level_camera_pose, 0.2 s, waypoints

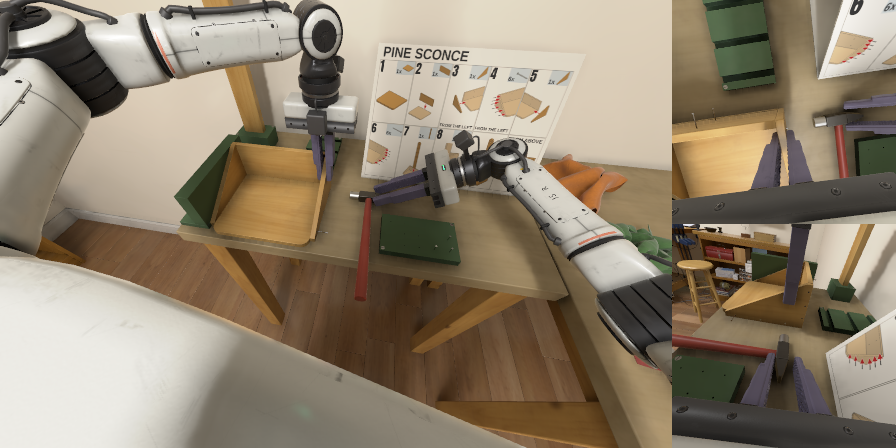R 107 396 401, -86 50 13, 15 0 99, 31. L -25 343 417, 1 100 0, 98 -1 -19, 10. Base. Head 20 52. Camera 415, 0 79 62, 100 0 0
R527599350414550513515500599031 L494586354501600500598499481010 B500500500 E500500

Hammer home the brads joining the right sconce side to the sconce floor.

R525599351415550516518500598031 L493586354501600500598500481000 E499500
